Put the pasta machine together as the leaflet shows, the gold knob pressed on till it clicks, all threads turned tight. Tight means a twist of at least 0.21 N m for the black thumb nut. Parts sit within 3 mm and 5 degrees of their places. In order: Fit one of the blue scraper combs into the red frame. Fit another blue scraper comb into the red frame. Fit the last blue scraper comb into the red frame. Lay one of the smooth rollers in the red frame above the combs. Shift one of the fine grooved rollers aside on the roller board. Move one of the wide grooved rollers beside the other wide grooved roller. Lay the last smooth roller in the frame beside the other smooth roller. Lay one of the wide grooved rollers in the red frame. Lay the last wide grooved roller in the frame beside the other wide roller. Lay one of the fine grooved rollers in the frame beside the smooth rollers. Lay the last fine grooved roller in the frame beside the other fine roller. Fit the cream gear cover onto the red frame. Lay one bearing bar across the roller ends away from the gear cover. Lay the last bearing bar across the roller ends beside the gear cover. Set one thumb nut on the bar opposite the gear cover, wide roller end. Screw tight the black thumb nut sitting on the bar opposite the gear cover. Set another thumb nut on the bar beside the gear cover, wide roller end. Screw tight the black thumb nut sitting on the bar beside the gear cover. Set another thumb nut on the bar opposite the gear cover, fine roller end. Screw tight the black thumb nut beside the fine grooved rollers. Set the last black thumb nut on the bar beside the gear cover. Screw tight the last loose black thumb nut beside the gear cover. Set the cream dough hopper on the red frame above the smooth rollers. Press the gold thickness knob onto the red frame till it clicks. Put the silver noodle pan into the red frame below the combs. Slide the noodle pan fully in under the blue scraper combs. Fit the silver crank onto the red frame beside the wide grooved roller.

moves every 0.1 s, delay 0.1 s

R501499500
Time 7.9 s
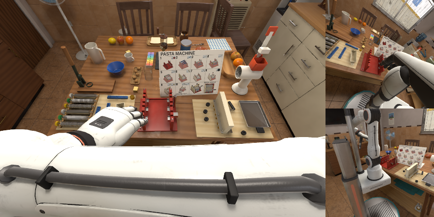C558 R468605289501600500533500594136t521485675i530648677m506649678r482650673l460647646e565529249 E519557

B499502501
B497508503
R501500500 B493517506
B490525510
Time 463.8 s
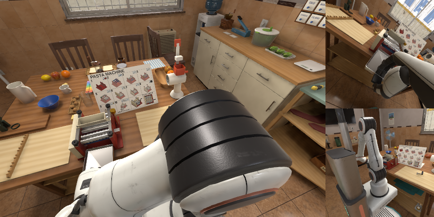C546 R430670294495600508471491595032t523539676i533592679m509591677r485561579l469560572e517532270 E482546

R502499518501497500500
R502498518501497500500
R501498519502497501500
R498499523502498501500
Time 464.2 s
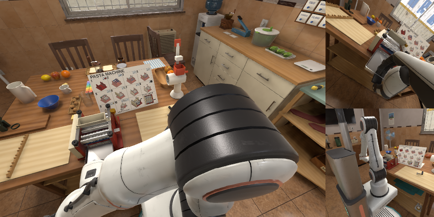C546 R431670302495600508467491594032t522539676i533592679m509592678r485561579l469560572e519532271 E482546

R494499526
R492498527
R492498528
R491498529
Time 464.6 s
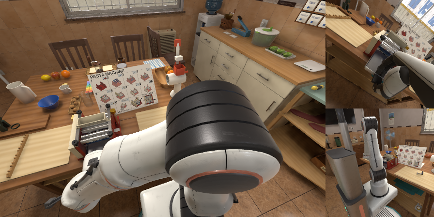C546 R427670313495600507467491594032t521539676i533592679m509592678r485561579l469560572e516532273 E482546

R491498528
R493500522
R495501517
R496501513
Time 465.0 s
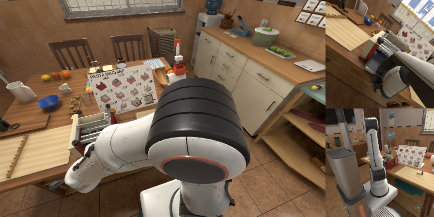C546 R424671324495600508467491594032t521539676i533592679m509592678r485561579l469560572e512533276 E482546

R497501511
R498500507
hold
hold
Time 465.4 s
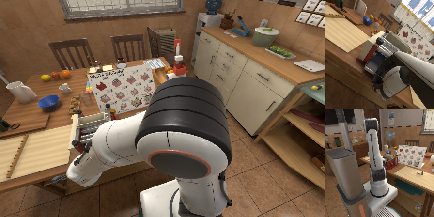C546 R423671327495600508467491594032t521539676i533592679m509592678r485561579l469560572e510534277 E482546

hold
hold
R501499500500500500500t501528492i498483495m499486495
Rt500510498i499494498m500495498
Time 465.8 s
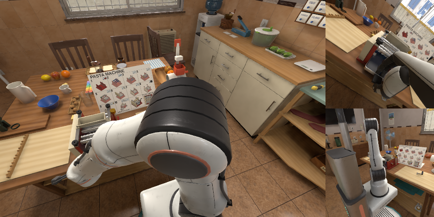C546 R423672327495600508467491594032t521539676i534592679m509592678r485561579l469560572e510534277 E482546

Rt500499500i500501500m500501500
Rt500499500
Rt500499500i500502500m500502500
Rt500499500i500502500m500502500
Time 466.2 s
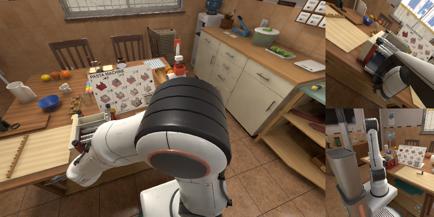C546 R423671327495600508467491594037t521536677i534594679m509594678r485561579l469560572e510534277 E482546

Rt500496500i500507500m500505500r500499502l500499502
Ri500505500m500504500l500500504
Rt500499500i500502500r500497509l500498505
Rt500501500r500498506l502497508
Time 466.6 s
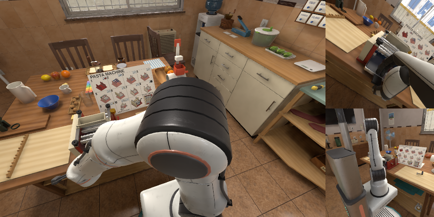C546 R423671327495600508467491594045t521533677i534599679m509598678r486559583l468559576e510534277 E482546

R501500499501500500500t500502500
R502499498505500501500i500500499r500500503l500500504
R502497496510500503500i500500499l500500503
R502497495513501504500r500500503
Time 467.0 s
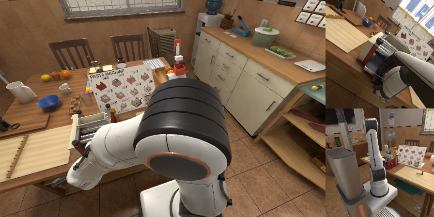C546 R423671326493599516467483593043t521534677i534598678m509599678r486558589l469556583e509534276 E482546

R501497494515501505500r500500503
R501498493516501505500r500500503l501499501
R501499493516501505500t500503500i500498500m500497500r500499503
R503501491516500505500t500509500i500492500m500491500
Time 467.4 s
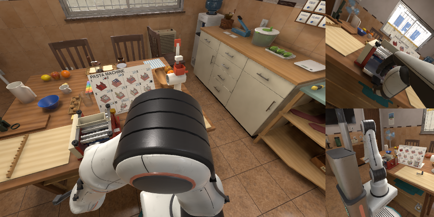C546 R423669325487591539471459586042t521535677i534598678m509598678r486557593l469555585e501536272 E482546

R504503488515500505500t500512500i500489500m500487500r500500501
R504503488514500505500t500506500i500489500m500494500
R504503490511500504500t500504500i500495500m500495500
R503502495506500502500t500502499i500499500m500497499
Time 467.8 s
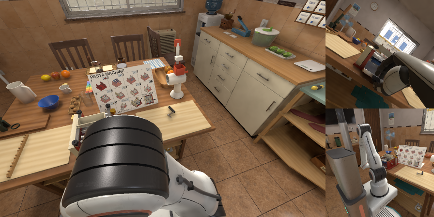C546 R424669321481580557474440576021t521545677i534586678m509588678r486557594l470555585e489542266 E482546

R501501500t501511497i499497499m500493498r500500497l501501498
R498500508t500501500i500499500m500499500r501500500l501500500
R497500514501500500500t500506499i500496499m500497499r500500498l500500499
R496500517t500505499i500496499m500497499r500500496l500500497
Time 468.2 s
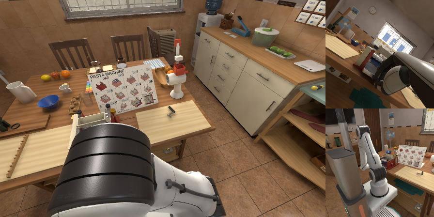C546 R423670324481579559474438574013t522550676i533584678m509583677r486557593l470555584e487543267 E482546

R494499518501500501500t500497501i500501501m500502501r499500501l500500501
R494499519i500503501m500504501r500500503
R495499518502500501500t499493502r500500503
R496499516t499496501r500500501
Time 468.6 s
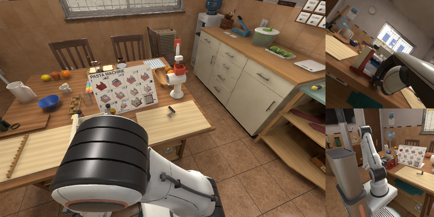C546 R420670332480578560474437573017t521547677i533585678m509585678r486557594l470555585e485544271 E482546

R496499514
R498499509t500499500
hold
Rt500501500
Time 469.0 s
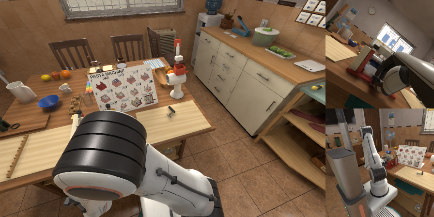C546 R419670336480577560475437573019t521545677i533585678m509585678r486557594l470555585e484545273 E482546

R501500500501500500500t500502500
Rt500503499
hold
R500499500
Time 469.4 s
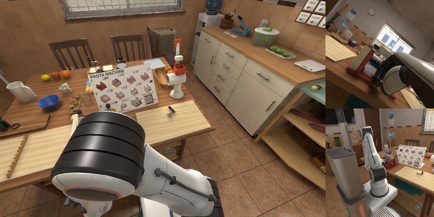C546 R419670336480577561474436573017t521547677i533585678m509585678r486557594l470555585e483545273 E482546

R500499502t501502500
R499499504
R499499505
R499499505
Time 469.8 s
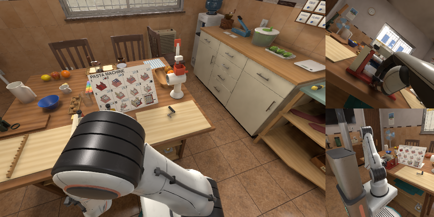C546 R418670337480577561474436573016t522548677i533585678m509584677r486557594l470555585e483545274 E482546

hold
Rm500502501
Rt500501499m500503501
hold
Rm500504501
Rm500504502
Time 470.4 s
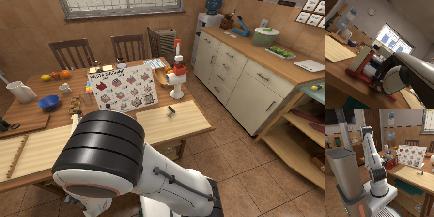C546 R418670338480577561475436572015t522548676i533585678m509583677r486557594l470555585e483545274 E482546

R501499500t499501500m500505502
R504498494
R506495486m500504501
R508489481t500499500m500500499
